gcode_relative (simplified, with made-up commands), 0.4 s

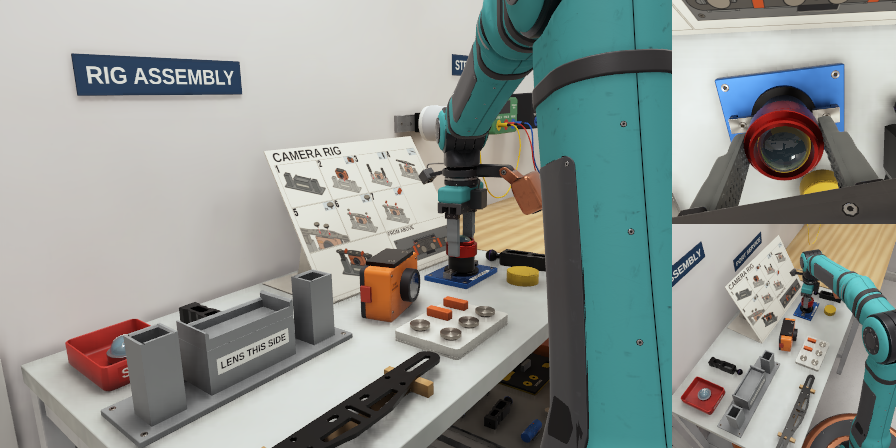R 560 -450 62, 0 0 -100, 24 -97 0, 58. Camera -36 334 323, 76 -61 -21, -63 -77 -5

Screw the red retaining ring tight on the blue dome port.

G91 G1 X0.4 Y0.0 Z-0.4 A-0.5 B0.0 C-30.9 S47.6
